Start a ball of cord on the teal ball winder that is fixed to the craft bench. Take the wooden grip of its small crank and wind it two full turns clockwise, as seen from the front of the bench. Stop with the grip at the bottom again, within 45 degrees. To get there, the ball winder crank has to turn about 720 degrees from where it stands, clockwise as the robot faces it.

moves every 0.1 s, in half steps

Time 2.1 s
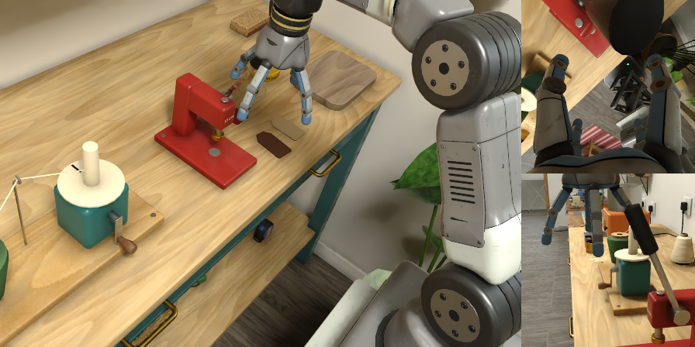C545 R531625423500600500579500439126t500427623i572500623m500572623r428500623e568563366

R500498500t500501500i499500500m500499500r501500500
R494504494502498503500t500512500i488500500m500488500r512500500
R485512484507494507500
R474522471513490513500t500510499i490500499m500490499r510500499
R467532459517486520500t500507499i490500499m500490499r510500499
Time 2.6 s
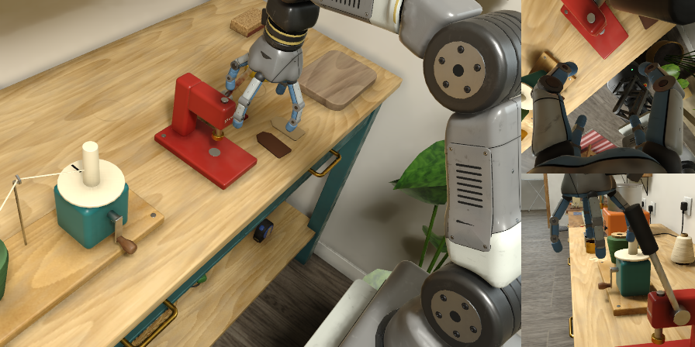C545 R527629419492599507582510443105t500440623i559500623m500559623r441500623e570560362

R464538452520484523500t500506500i489500500m500489500r511500500
R465540449521482525500t500505500i488500500m500488500r512500500
R469538451521482525500t500506500i488500500m500488500r512500500
R470536453521484525500t500507500i488500500m500488500r512500500
R468536454521486522500t500508500i488500500m500488500r512500500
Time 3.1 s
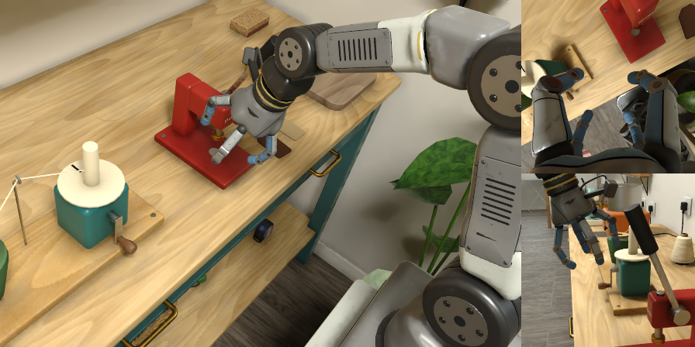C545 R517640406469592523584538461078t500450623i542500623m500542623r458500623e575554350

R467536452524486523500t500508500i494500500m500494500r506500500
R466536451524486523500t500509500i495500500m500495500r505500500
R466536451525488520500t500512500i496500500m500496500r504500500
R464536447528490518500t500503500i493500499m500493499r507500499
R466536443531492516500t500511497i479500494m500479494r521500494
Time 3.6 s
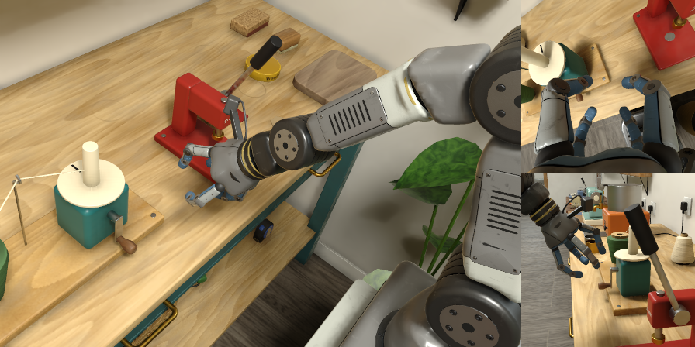C545 R507650393451577539579559482056t500463623i532500623m500532623r468500623e573554346

R469536444533494514500t500504499i494500499m500494499r506500499
R472536445532494513500t500514497i487500496m500487496r513500496
R475536447532494513500t500499502i510500503m500510503r490500503
R479534449534492512500
R481532453533490510500t500494502
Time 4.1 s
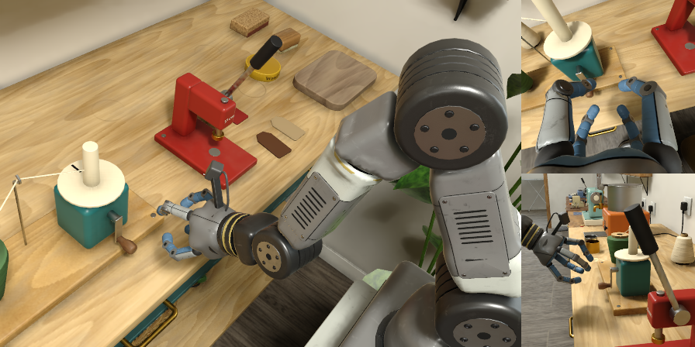C545 R501660379441557557573568507049t500468623i530500623m500530623r470500623e555561342

R486532456533488510500
R490536462531486511500
R493538464529484512500
R497536469526484512500i501500500m500501500r499500500
R502534473521486510500
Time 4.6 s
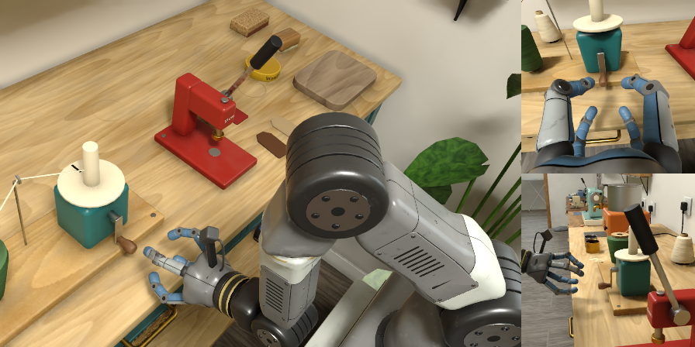C545 R498670369429535561564569535053t500467623i533500623m500533623r467500623e534580335

R506526480517488508500
R505518485512490507500
R503510491507494503500
R502504496
hold
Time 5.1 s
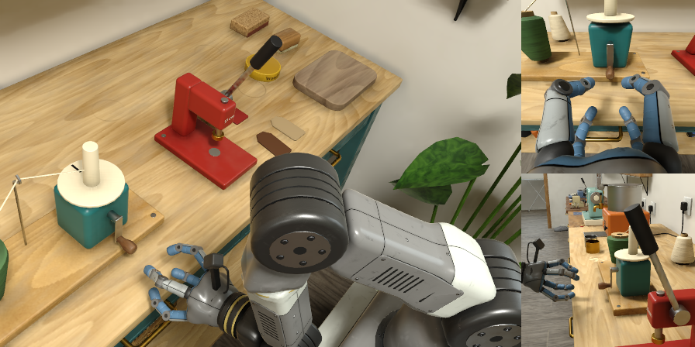C545 R499673366424528559559568544054t500467623i533500623m500533623r467500623e528591331

hold
hold
hold
R501498502
R502496503
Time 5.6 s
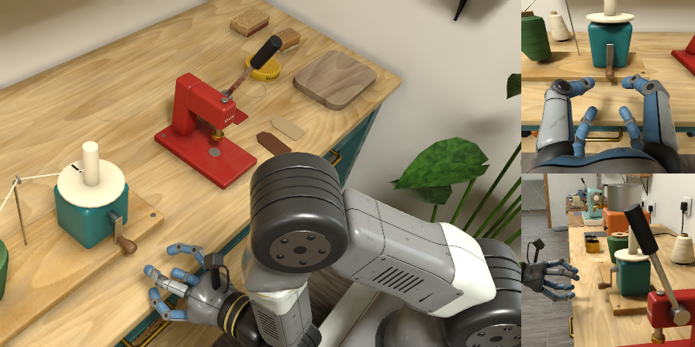C545 R499673366424528559559568544054t500467623i534500623m500533623r467500623e528591332

hold
hold
Rt500502500i498500500m500498500r502500500
R493502507t500506500i495500500m500495500r505500500
R484506515501500502500i495500500m500495500r505500500
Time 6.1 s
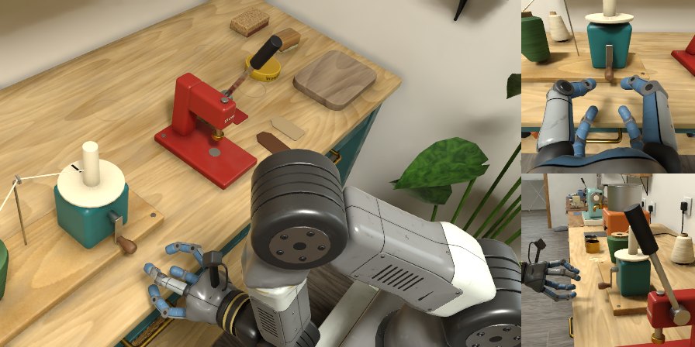C545 R498674367424528559559568544047t500470623i531500623m500531623r469500623e528591333

R475510523502498503500t500506500i495500500m500495500r505500500
R467512530503498505500t500506500i494500500m500494500r506500500
R462510534502500506500t500506500i494500500m500494500r506500500
R461508532502500506500t500506500i494500500m500494500r506500500
R467506526502500503500t500506500i494500500m500494500r506500500
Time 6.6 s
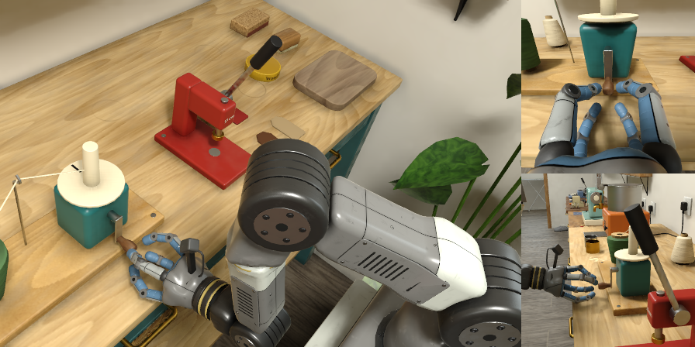C545 R488677375423523559555569546030t500479623i523500623m500523623r477500623e527595341

R474502522502500503500t500506500i494500500m500494500r506500500
R480500517t500506500i494500500m500494500r506500500
R486500511t500506500i494500500m500494500r506500500
R493498507t500506500i494500500m500494500r506500500
Rt500500499i494500499m500494499r506500499
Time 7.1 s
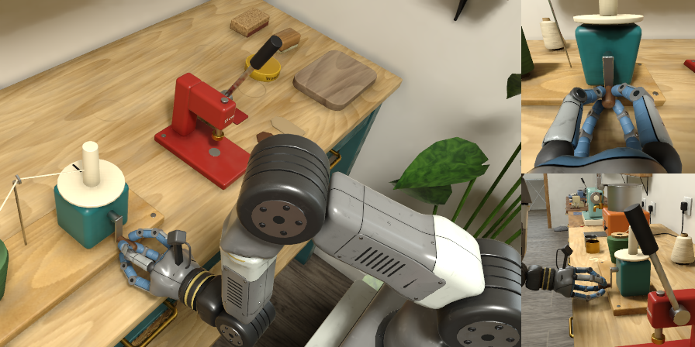C545 R484677378422521559555570547016t500486624i515500624m500516624r485500624e527596344

Rt500501499i498500499m500497499r503500499
Rt500505498i495500498m500495498r505500498
R500498500501500502500i496500498r504500498
hold
hold
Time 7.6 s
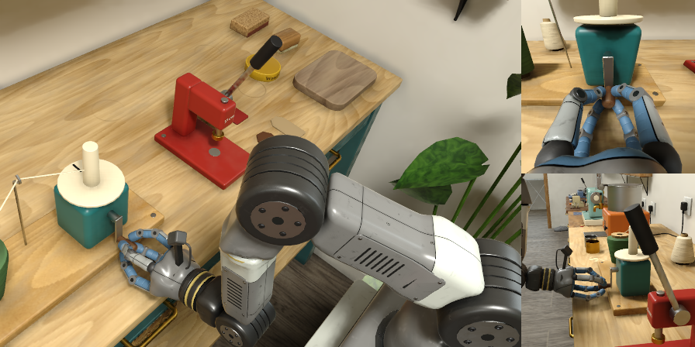C545 R484677378422520559554570547016t500486624i515500624m500516624r485500624e527597344

R497500499
R494500494
R491500489
R489498486
R484490479
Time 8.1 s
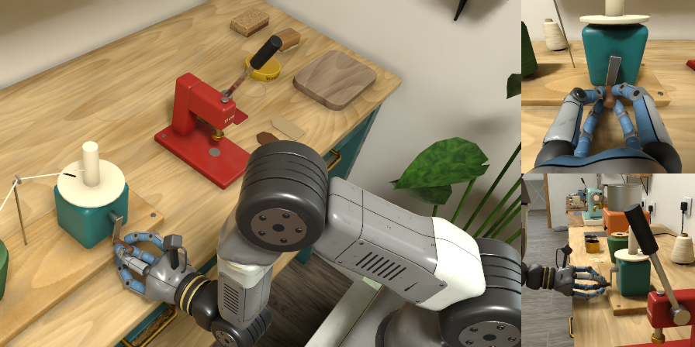C545 R482677376422520560554570547016t500487624i516500624m500516624r486500623e526597342

R479482471
R478474469i494500498m500493497r502500499
R480468472t500502499
R484464479t500501499
R489458486i494501497
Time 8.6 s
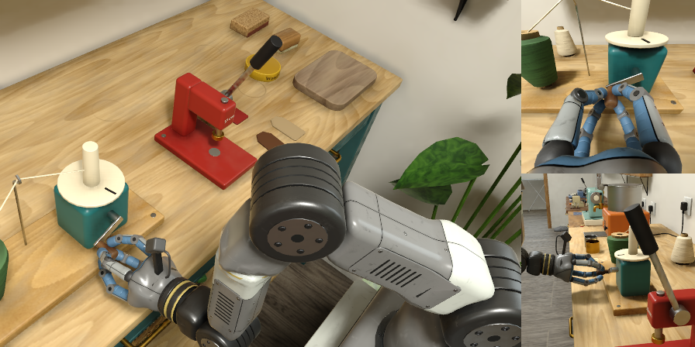C545 R477669369422521560554570547016t500489623i517500624m500518625r487500623e528591335

R496454493i493501497m501492496r501501500
R502454503
R510458512i494501497m501492496r501501499
R515458519i494502498r502501499
R517462522t500501500i496502498r504501498
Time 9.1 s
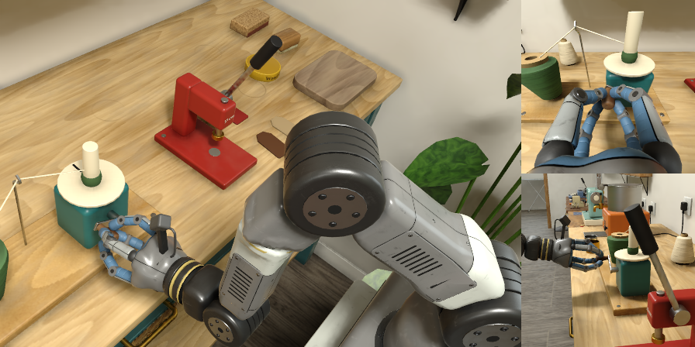C545 R478659370422521559554570547016t500488623i513500623m500517624r483500624e534580335

R519466526i498502499r506501498
R522472531i500502500r507501497
R525478536i500502500r507502497
R527490538i500501500r507502497
R527502538i500501500r507502497
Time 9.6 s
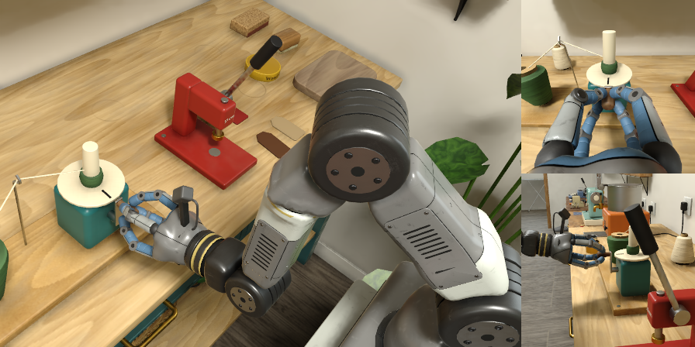C545 R485653379422521559554570547016t500488623i512500622m500518624r483500624e539574342

R525512536i500501500r507502497
R524520534i500501500m499492497r507502497
R522526531i499501499m499493497r506502497
R521530529i499501500m499493498r506501498
R519536526i499501500m499494498r506501498
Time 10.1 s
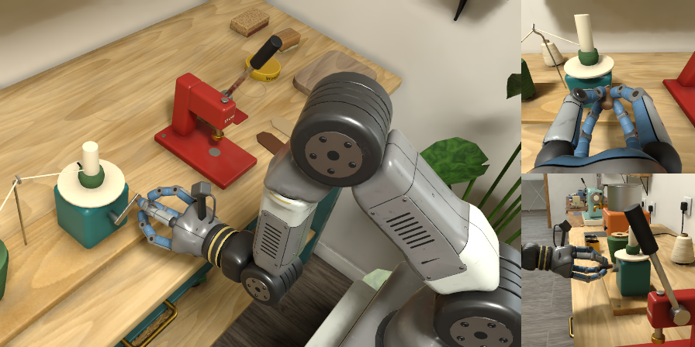C545 R490660387422520559554570547015t500487624i513500623m500515623r482500624e538579351

R515540519i497500499m499494498r507501498
R508544509m499495498r508501497
R502546499m499497498r509501496
R494542490m499498499
R489540483t500505498i500499500m499499500
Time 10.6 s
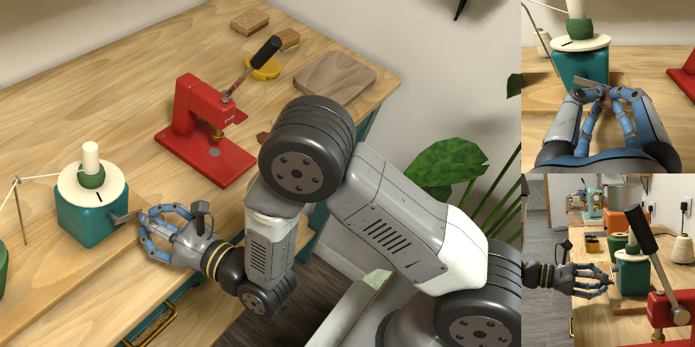C545 R490671387422520560554570547016t500485625i513500623m500514623r483500624e532590354

R487536480i499499500m499498500
R485534476
R482528471i496499498m499498499
R478522466
R477510465
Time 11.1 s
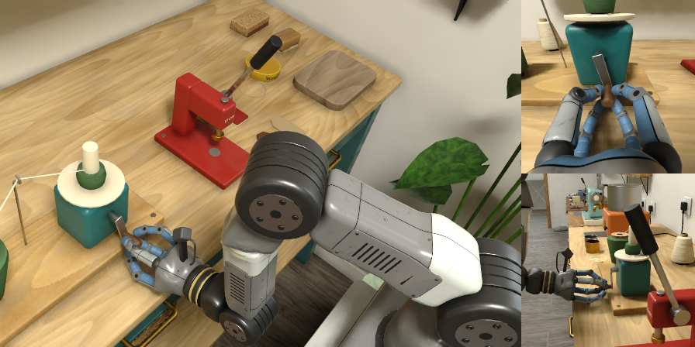C545 R485678380422520560554570547016t500484625i517500624m500513623r487500622e527598347

R476498463t500507497i494499497r502500500
R476486463
R477476465m501499499r500500501
R479470468m501497499
R482466471m501494498
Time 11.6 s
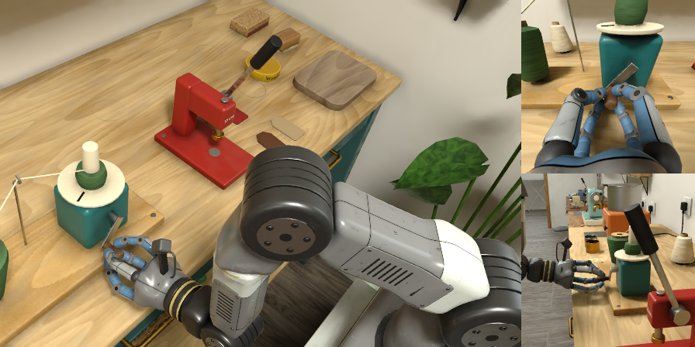C545 R479673371422521560554570547016t500489623i516500624m500519625r487500623e527594337

R483462478t500502499m502492497r501500499
R488458484t500501500m502492497
R496454493m502492497
R502452503m502492497r501501500
R509456513m501492497r501501500
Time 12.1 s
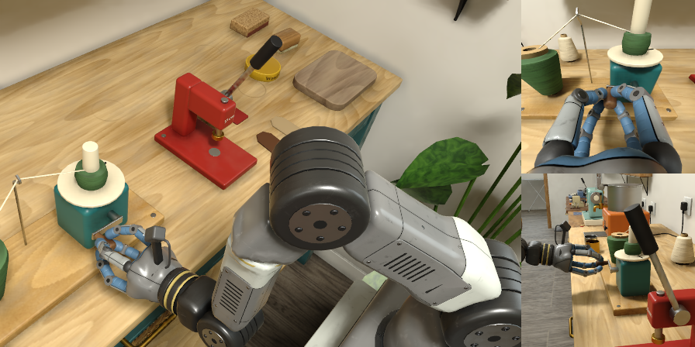C545 R477662369422521559554570547016t500489623i514500623m500519625r485500624e531584334

R515460519i494501498m501491497r502501499
R518464524t500500499i495501498m501491496r505501498
R520466528i498500499m501492496r506502497
R523472533r508502497
R525478536r508502497
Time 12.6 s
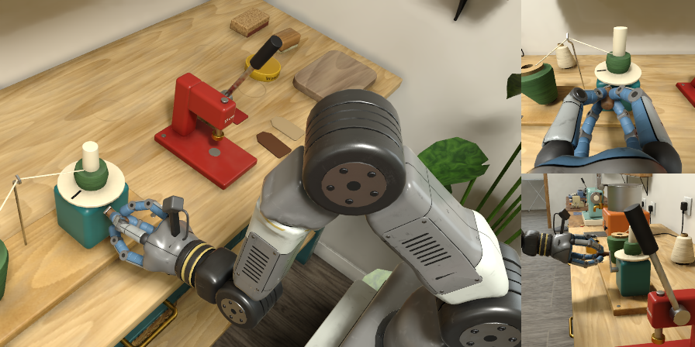C545 R482654375422521559554570547015t500488623i511500621m500517624r482500624e538575339

R527490538r508502497
R527502538i500501500r508502497
R525512536i500501500r508502497
R524520534i499501500r508501497
R522528531i499501500m500494498r508501497
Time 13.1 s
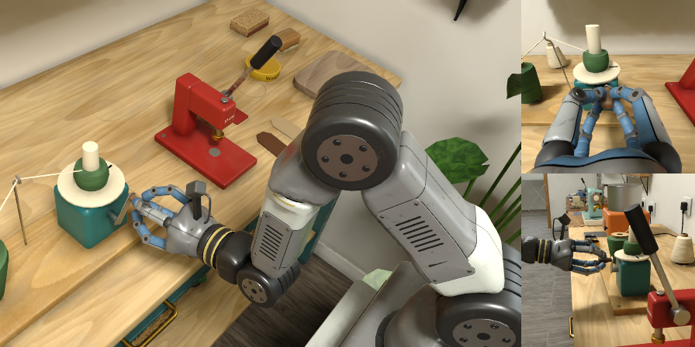C545 R489656384422520559554570547016t500487623i512500622m500516623r483500624e539576347

R521532529i498501500r507501497
R516534525
R513540520
R506544510
R500544500t500503499m499497499r509501496
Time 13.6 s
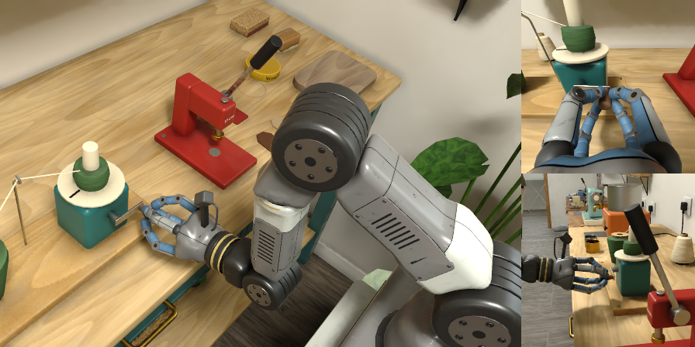C545 R491666388422520559554570547014t500486624i511500622m500514623r481500625e535585354

R494542490m499499499
R489540483
R487536480
R485532476
R480524472
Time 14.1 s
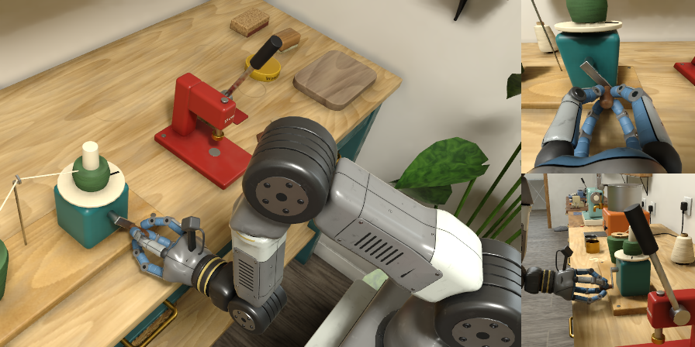C545 R488676383422520560554570547017t500484625i514500624m500514622r485500623e529596351

R477516467t500506497i496499497m500499500r506500498
R482506471
R489500479t500506498i494499497r503500499
R495498489
hold
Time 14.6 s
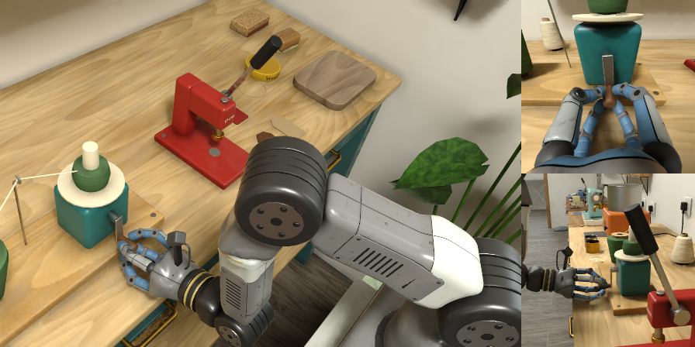C545 R484677379422520560554570547016t500486624i517500624m500515623r487500622e526597344

Rm501497499r501500500
Rm501497499
Rt500503499i495500498m501497499r500499500
R506498494t500501500i498500500m500499500
R511496491t500499500i501500500m500501500r499500500
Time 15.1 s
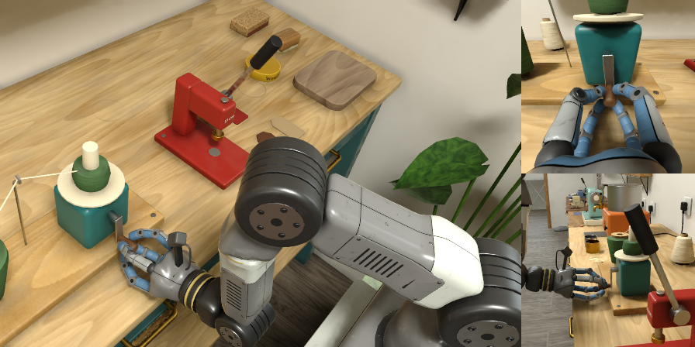C545 R484677378422520560554570547017t500485625i518500625m500516624r487500623e526597344

R516496488t500497500i503500500m500503500r497500500
R521494484t500495500i504500499m500505500r494500500
R526492481t500484499i514500498m500515499r483500500
R531490478t500479499i524500499m500525500r473500501
R536484475502500499500t500479499i519500500m500520500r478500501
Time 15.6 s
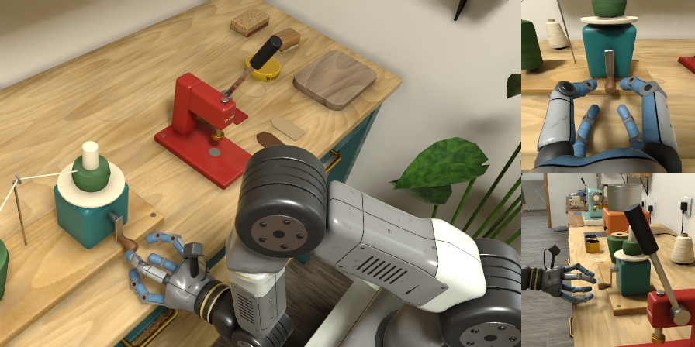C545 R491676373422521559554569547053t500467624i535500624m500534624r467500624e526597340

R538480473i512500500
R538474473t500494499i504500499
R534470476
R529474482
R519480488
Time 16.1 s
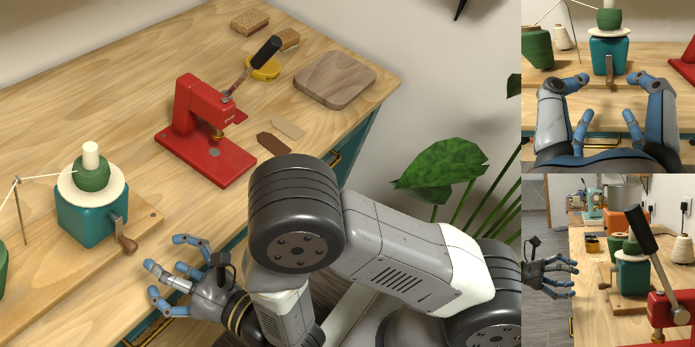C545 R500669366422521559555569548070t500458623i542500623m500541624r459500624e527592332

R508488495
hold
R501498502499500498500
hold
hold
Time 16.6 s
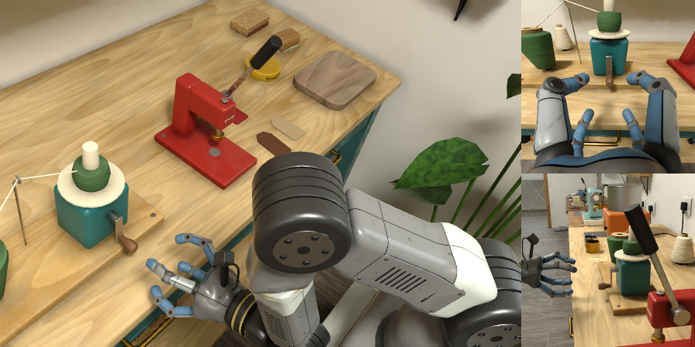C545 R500668366422521559555569547070t500458623i542500623m500541624r459500624e528590331

hold
hold
hold
hold
hold
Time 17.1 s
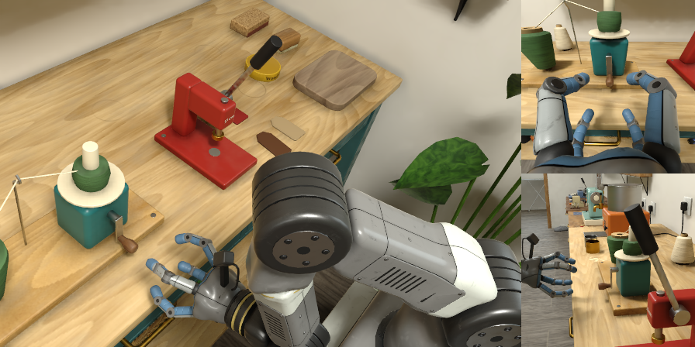C545 R500668366422521559555569547070t500458623i542500623m500541624r459500624e528590331

hold
hold
hold
hold
hold
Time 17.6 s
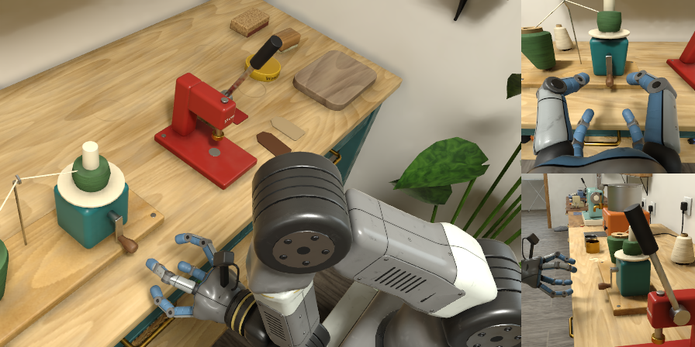C545 R500668366422521559555569547070t500458623i542500623m500541624r459500624e528590331

hold
hold
hold
hold
hold
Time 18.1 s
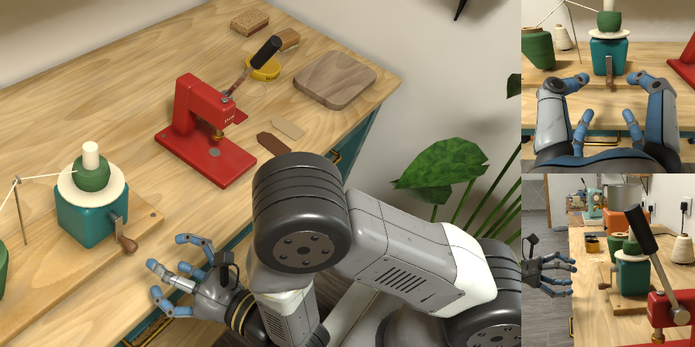C545 R500668366422521559555569547070t500458623i542500623m500541624r459500624e528590331

done
